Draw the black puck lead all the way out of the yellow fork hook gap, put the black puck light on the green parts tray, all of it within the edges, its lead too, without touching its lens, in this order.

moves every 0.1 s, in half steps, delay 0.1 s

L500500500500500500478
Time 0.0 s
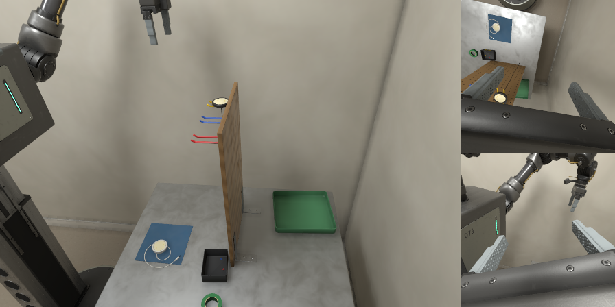C536 R382539381504512599591459502110e358584278 L441561494500600500518500598110e384497520

L502502498502504500500
L503504496506512499500e493488479
L507508493510522499500
L509508489512530499500
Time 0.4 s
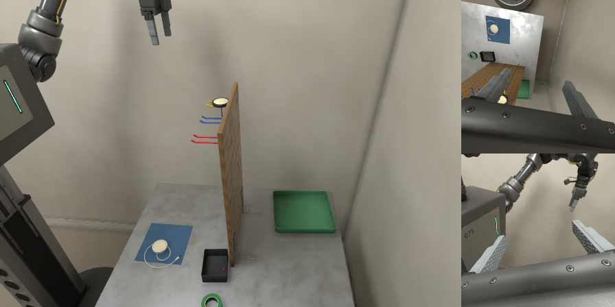C536 R382539381504512599591459502110e359584278 L442562493500600504526496596088e384495516

L510510487514534498500
L512512486516536498500e502488464
L512512486516536498500
L511510489516534496500
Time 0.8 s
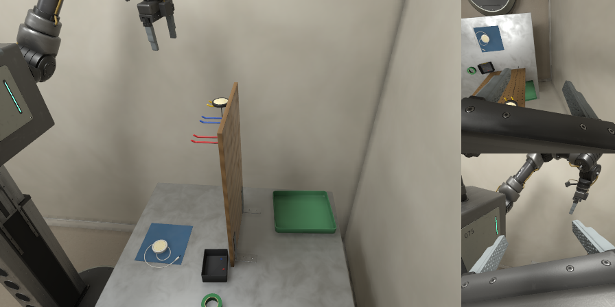C536 R382539381504512599591459502110e358583278 L445565490504599514550486586088e385493509

L510510487514534496500e509500479
L512510486514536498500e509502479
L512510486516536498500
L512510484516534498500
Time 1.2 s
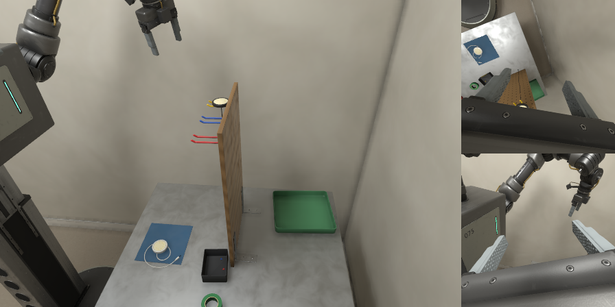C536 R382539381504512599591459502110e358584278 L447567487510597523569476568088e386493504

L512510484514534498500
L512508484514534498500
L512508484516534496500
L512510484516534496500
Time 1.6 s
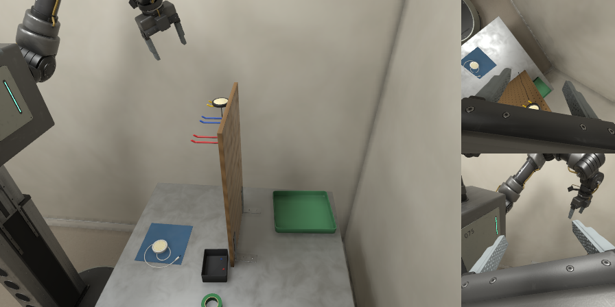C536 R382539381504512599591459502110e359584278 L450569484519594530583469546088e386492499

L510510485514536498500
L512510484514536498500
L512510484516534498500e509504491
L512510484516534498500e516510498
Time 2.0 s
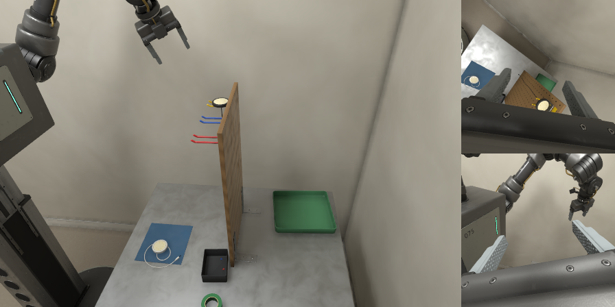C536 R382539381504512599591459502110e359584278 L452571480528590534591464520088e387492496

L514510484514534498500e512508501
L514508484514534498500e505504495
L512508482516536498500e503500490
L512510480516536498500e501500490
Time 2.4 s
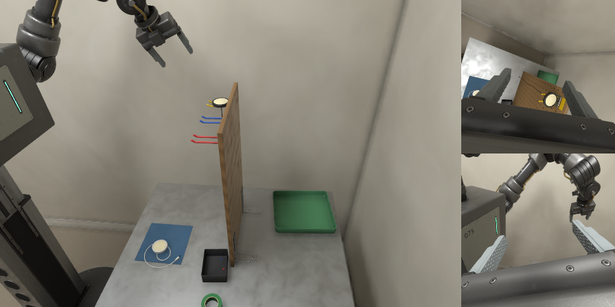C536 R382539381504512599591459502110e358584278 L455573477538586535592462492088e389494495

L514510482514534496500e505504495
L514510482514534496500e513510506
L514510484514534498500e515510508
L514510484514534498500
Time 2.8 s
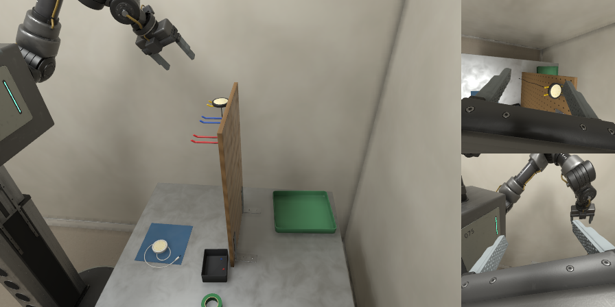C536 R382539380504512599591459502110e358584278 L458575473548581533586463465088e391495495

L514512484516536498500
L512512482516536498500
L512510480516534498500e518516512
L514510482514534498500e520518518
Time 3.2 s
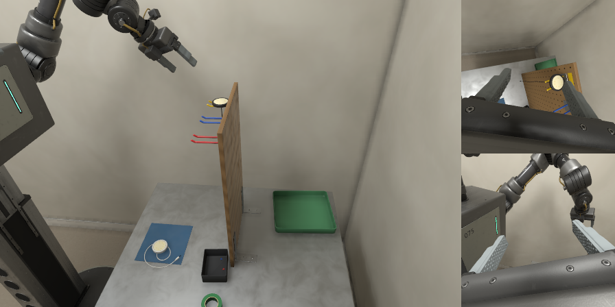C536 R382539380504512599591459502110e358584278 L461577469557577529573467440088e393497496

L516512484514534498500
L516512486514534496500
L514512484514536496500
L512512482516536498500e519522524
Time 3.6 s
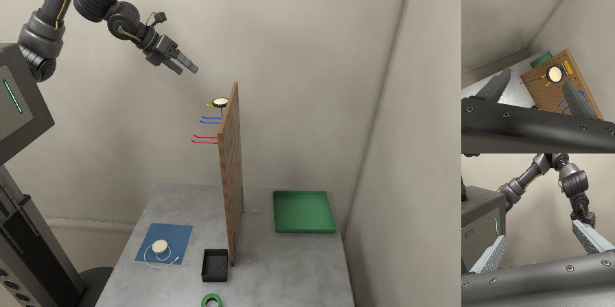C536 R382539381504512599591459502110e358584278 L464580466565573521555474421088e396499499

L514512484516534498500e523526525
L516512486514534498500
L516514486514536498500
L514514486514536498500e520528532
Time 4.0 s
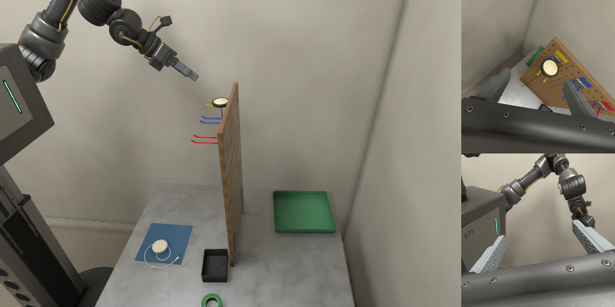C536 R382539381504512599591459502110e358584278 L467583462570571512533483407088e400504503

L514512486516534496500e525534535
L515512488514534496500e523534535
L517514488514534498500e521536538
L515514488514532498500e519536536
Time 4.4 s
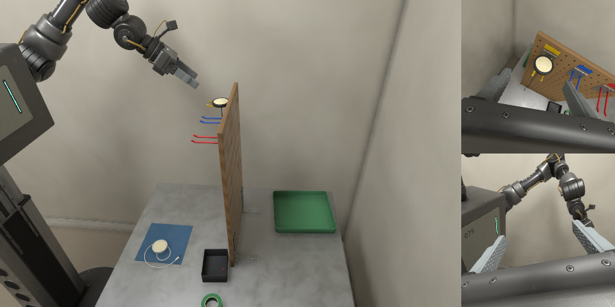C536 R382539381504512599591459501110e358583278 L470585459573569501508493401088e404511511

L513512492512528499500
L509508495508522499500
L505504495504514498500
L500502498502506498500
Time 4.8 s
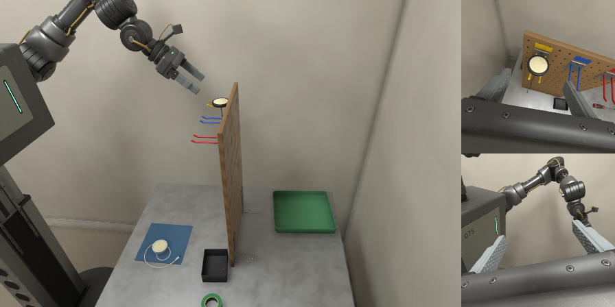C536 R382539381504512599591459502110e358584278 L473587458573568494492500400088e406515516

hold
hold
L502502500
L512510499
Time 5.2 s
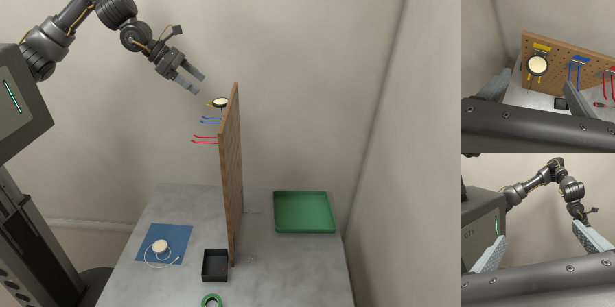C536 R382539381504512599591459502110e358584278 L473588458573568494491500400088e406515516

L522522499
L534532498500498502500
L542538497
L542538497
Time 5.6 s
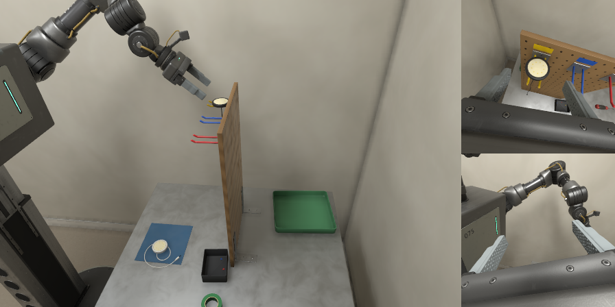C536 R382539381504512599591459502110e358584278 L479594457573569494492500400088e411520514

L538536499500500500486
L532530498
L526524499e520536501
L518516498e517532504
